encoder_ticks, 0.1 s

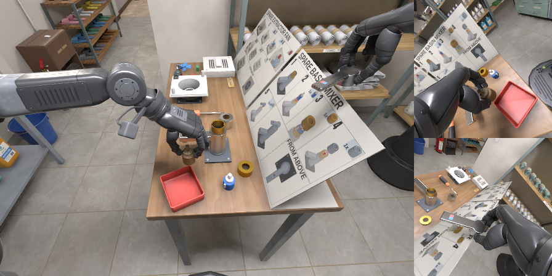R joints 106 48 -75 94 90 -80 19, 521 -192 333, 0 0 -100, 87 49 0, 20, tips 21 29 124, 19 70 126, 6 56 124, -10 43 56, -22 42 51. L joints 100 59 -100 119 105 -51 -22, 388 142 143, 0 1 -100, -25 97 0, 28, tips 15 -24 124, 24 -67 125, 6 -66 125, -10 -42 56, -22 -42 51. Torso joints 307. Base. Head 13 46. Camera 85 18 548, 66 16 -74, 23 -97 -1
3253,2591,1193,3114,3067,1143,2265,20,21,29,124,19,70,126,6,56,124,-10,43,56,-22,42,51,3186,2720,912,3397,3241,1472,1802,28,15,-24,124,24,-67,125,6,-66,125,-10,-42,56,-22,-42,51,307,0,0,2048,2198,2570

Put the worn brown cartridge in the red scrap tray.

3255,2591,1194,3114,3068,1142,2265,5,18,64,108,20,36,112,6,54,123,-10,43,56,-21,42,51,3097,2732,945,3376,3341,1406,1510,13,17,-42,119,23,-56,123,6,-58,122,-10,-43,56,-21,-42,51,306,0,0,2048,2197,2570
